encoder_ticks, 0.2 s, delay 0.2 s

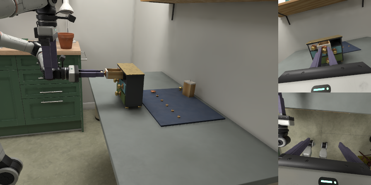R joints 116 27 -92 95 -66 98 -111, 429 -96 261, 0 0 -100, 0 -100 0, 128. L joints 66 40 -94 111 -24 -78 -83, 632 171 169, 100 8 -4, 8 -100 -6, 23. Torso joints 322. Base. Camera 571 -949 497, 22 91 -36, 97 -22 6
3367,2360,1004,3130,1297,3161,786,128,2804,2508,974,3315,1770,1155,1109,23,322,0,0,2048

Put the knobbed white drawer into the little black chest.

3367,2360,1004,3131,1297,3161,786,128,2793,2499,967,3286,1731,1164,1132,12,322,0,0,2048
